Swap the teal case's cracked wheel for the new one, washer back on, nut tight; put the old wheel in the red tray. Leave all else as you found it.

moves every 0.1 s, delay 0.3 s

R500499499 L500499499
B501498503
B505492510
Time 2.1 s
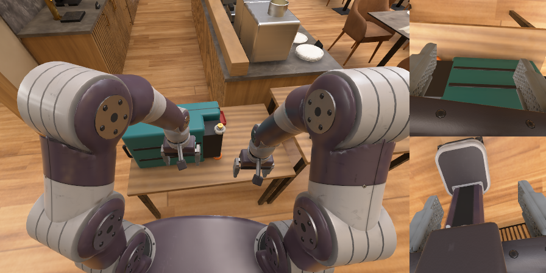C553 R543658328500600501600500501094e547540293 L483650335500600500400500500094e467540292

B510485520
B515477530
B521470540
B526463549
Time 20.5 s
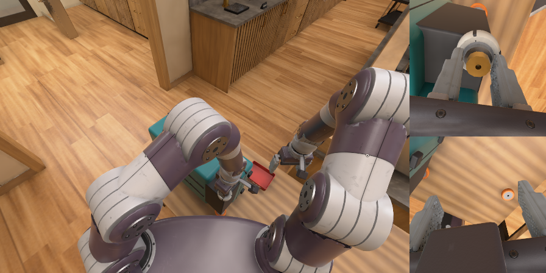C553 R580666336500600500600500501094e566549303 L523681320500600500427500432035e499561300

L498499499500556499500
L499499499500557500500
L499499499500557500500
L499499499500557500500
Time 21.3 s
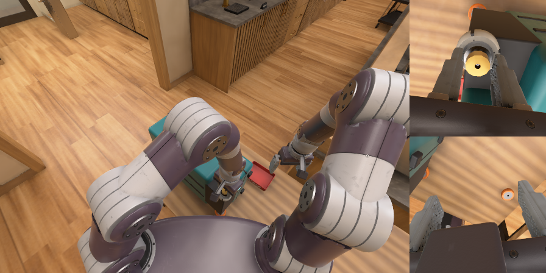C553 R580666336500600500600500501094e566549303 L523681320500600500438500578035e499561300

L499499499500557500500
L499499499500557500500
L499499499500557500500
L499499499500557500500
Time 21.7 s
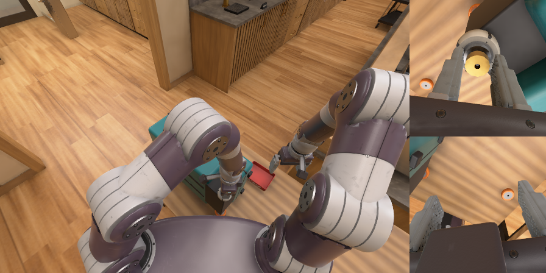C553 R580666336500600500600500501094e566549303 L523681320500600500515500599035e499561300

L499499499500557500500
L499499499500557500500
L499499499500557500500
L499499499499556499500
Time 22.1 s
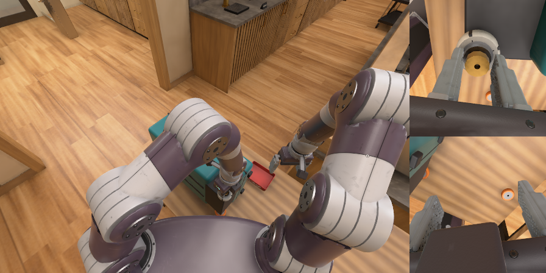C553 R580666336500600500600500501094e566549303 L523681320500600500583500556035e499562300

L499500499499556499500
L499500499500553500500
L499499499500534500500
L499499499500513500500
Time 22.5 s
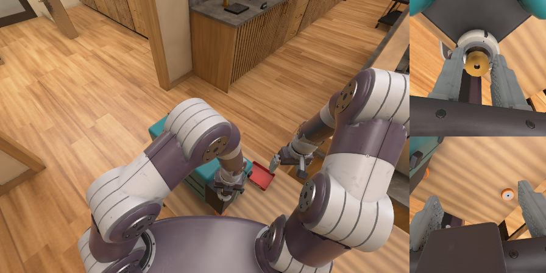C553 R580666336500600500600500501094e566549303 L523681320500600500598500478035e499561300

hold
L499499499500500500465
hold
L499499499
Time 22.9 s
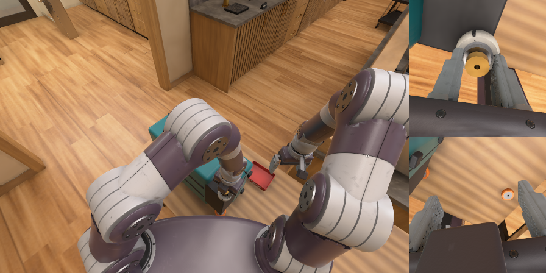C553 R580666336500600500600500501094e566549303 L523681320499600500581501441035e499562300

hold
L499499499501496499500
L499499499501477500500
L499499499500456500500
L499499499500445500500
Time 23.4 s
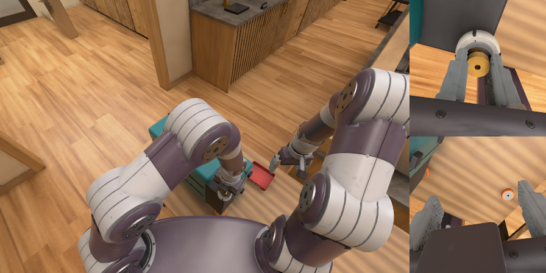C553 R580666336500600500600500501094e566549303 L523681320499600500581500441026e499562300

L499499499501443500500
L499499499501444500500
L499499499500444500500
L499499499500443500500
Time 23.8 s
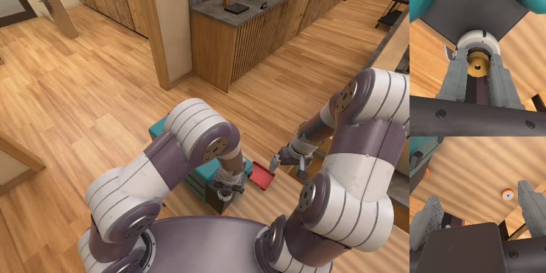C553 R580666336500600500600500501094e566549303 L523681320500600500599500489026e499562300

L499499499500443501500
L499499499500443501500
L500499499500443501500
L500499499500443501500
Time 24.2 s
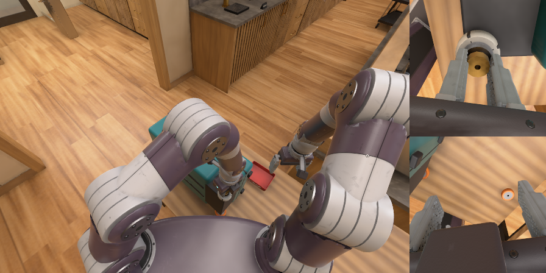C553 R580666336500600500600500501094e566549303 L523681320500600500576500565026e499562300

L500499499500443500500
L500499499500443500500
L500499499500443500500
L500499499501443500500
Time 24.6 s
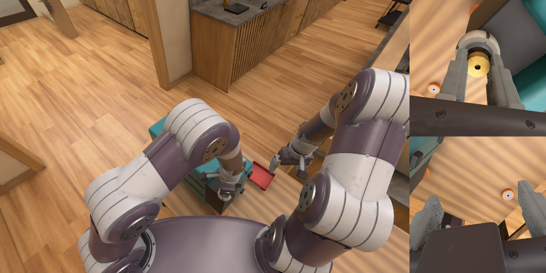C553 R580666336500600500600500501094e566549303 L523681320500600500504500600026e499562300

L500499499501443500500
L500499499500443500500
L500499500500443500500
L499499500501444500500
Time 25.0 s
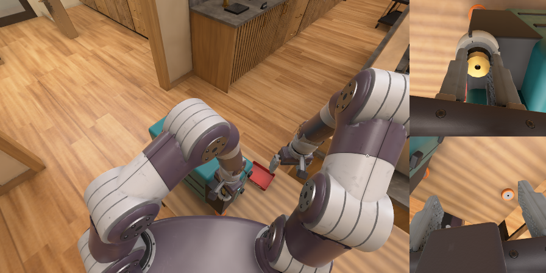C553 R580666336500600500600500501094e566549303 L523681320500600500429500571026e499562300

L499499500501444500500
L499499500500443501500
L499499500500443501500
L499499500501443500500
